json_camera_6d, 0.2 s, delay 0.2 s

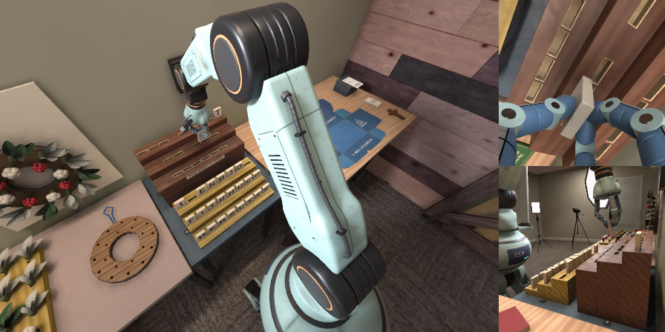R -190 -133 760, -11 48 87, -62 -72 31, 5, tips 0 -14 145, 5 7 143, -5 7 143. Base. Camera 790, 0 -59 -80
{"arm": {"position": [-0.190, -0.133, 0.760], "rotation": [-0.776, 0.506, -0.377, -0.621, -0.719, 0.313], "gripper": 0.005, "thumb": [0.000, -0.014, 0.145], "index": [0.005, 0.007, 0.143], "middle": [-0.005, 0.007, 0.143]}, "base": [0.000, 0.000, 0.000]}

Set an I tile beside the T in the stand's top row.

{"arm": {"position": [-0.174, -0.214, 0.799], "rotation": [-0.775, 0.509, -0.374, -0.613, -0.749, 0.251], "gripper": 0.021, "thumb": [0.000, 0.011, 0.129], "index": [-0.019, -0.011, 0.120], "middle": [0.019, -0.011, 0.120]}, "base": [0.000, 0.000, 0.000]}
